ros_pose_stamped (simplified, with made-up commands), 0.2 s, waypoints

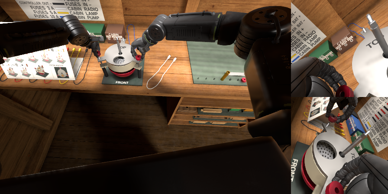R 613 -48 992, -1 1 -100, 69 73 0, 22, tips 13 21 104, 21 56 106, 5 55 105, -9 36 47, -19 35 43. L 652 153 1010, -1 -1 -100, -100 1 1, 23, tips 13 -20 104, 20 -56 105, 5 -55 105, -9 -36 47, -18 -35 43. Base. Camera 121 -10 1444, 49 -7 -87, -15 -99 0
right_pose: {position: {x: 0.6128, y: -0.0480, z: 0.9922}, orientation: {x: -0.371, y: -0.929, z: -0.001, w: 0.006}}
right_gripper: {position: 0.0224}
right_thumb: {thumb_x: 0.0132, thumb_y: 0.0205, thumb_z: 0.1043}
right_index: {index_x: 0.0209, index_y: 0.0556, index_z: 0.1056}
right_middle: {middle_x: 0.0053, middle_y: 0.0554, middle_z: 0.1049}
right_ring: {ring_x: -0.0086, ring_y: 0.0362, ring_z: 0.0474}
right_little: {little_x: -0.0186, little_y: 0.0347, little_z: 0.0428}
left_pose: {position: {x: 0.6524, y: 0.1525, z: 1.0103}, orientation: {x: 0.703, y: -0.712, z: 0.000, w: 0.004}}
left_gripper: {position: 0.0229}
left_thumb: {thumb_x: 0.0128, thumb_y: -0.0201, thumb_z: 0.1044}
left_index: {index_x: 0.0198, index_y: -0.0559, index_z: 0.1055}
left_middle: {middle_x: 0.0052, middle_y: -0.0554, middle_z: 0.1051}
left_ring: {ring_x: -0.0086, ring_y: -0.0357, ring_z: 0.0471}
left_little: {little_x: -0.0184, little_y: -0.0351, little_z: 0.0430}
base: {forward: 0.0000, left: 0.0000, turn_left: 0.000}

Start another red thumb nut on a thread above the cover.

right_pose: {position: {x: 0.6131, y: -0.0473, z: 0.9891}, orientation: {x: -0.371, y: -0.929, z: -0.001, w: 0.006}}
right_gripper: {position: 0.0075}
right_thumb: {thumb_x: 0.0152, thumb_y: 0.0306, thumb_z: 0.1022}
right_index: {index_x: 0.0195, index_y: 0.0478, index_z: 0.1036}
right_middle: {middle_x: 0.0052, middle_y: 0.0535, middle_z: 0.1043}
right_ring: {ring_x: -0.0086, ring_y: 0.0360, ring_z: 0.0475}
right_little: {little_x: -0.0182, little_y: 0.0348, little_z: 0.0431}
left_pose: {position: {x: 0.6526, y: 0.1525, z: 1.0103}, orientation: {x: 0.703, y: -0.712, z: 0.000, w: 0.004}}
left_gripper: {position: 0.0082}
left_thumb: {thumb_x: 0.0129, thumb_y: -0.0272, thumb_z: 0.1033}
left_index: {index_x: 0.0191, index_y: -0.0505, index_z: 0.1044}
left_middle: {middle_x: 0.0052, middle_y: -0.0534, middle_z: 0.1041}
left_ring: {ring_x: -0.0086, ring_y: -0.0357, ring_z: 0.0481}
left_little: {little_x: -0.0184, little_y: -0.0341, little_z: 0.0439}
base: {forward: 0.0000, left: -0.0002, turn_left: 0.000}
